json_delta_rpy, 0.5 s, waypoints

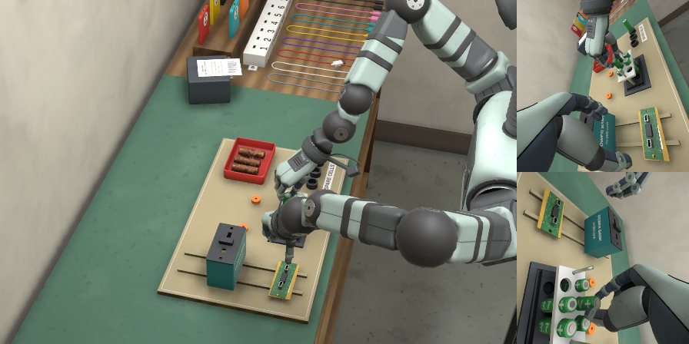R 494 -3 951, 18 -16 -97, 71 70 2, 7, tips 13 26 105, 13 53 105, 6 37 56, -8 35 50. L 466 195 998, 0 0 -100, -57 82 0, 60, tips 12 -3 105, 20 -75 105, 5 -76 105, -9 -34 55. Base. Camera 265 1357 2236, 16 -73 -66, -97 -23 2

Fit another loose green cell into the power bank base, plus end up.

{"right": {"position": {"x": -0.8, "y": 0.2, "z": -4.4}, "grip": 0.00, "thumb": {"thumb_x": 1.0, "thumb_y": 5.0, "thumb_z": -2.0}, "index": {"index_x": 0.6, "index_y": -4.7, "index_z": -1.2}, "middle": {"middle_x": 0.0, "middle_y": 0.0, "middle_z": 0.2}, "ring": {"ring_x": 0.0, "ring_y": 0.0, "ring_z": 0.1}}, "left": {"position": {"x": 0.1, "y": -0.2, "z": 0.0}, "grip": 0.75, "thumb": {"thumb_x": 0.1, "thumb_y": -0.1, "thumb_z": 0.0}, "index": {"index_x": 0.0, "index_y": -0.2, "index_z": 0.0}, "middle": {"middle_x": 0.0, "middle_y": 0.4, "middle_z": 0.0}, "ring": {"ring_x": 0.0, "ring_y": 0.0, "ring_z": 0.1}}, "base": {"forward": -0.2, "left": -0.1, "turn_left": 0.0}}
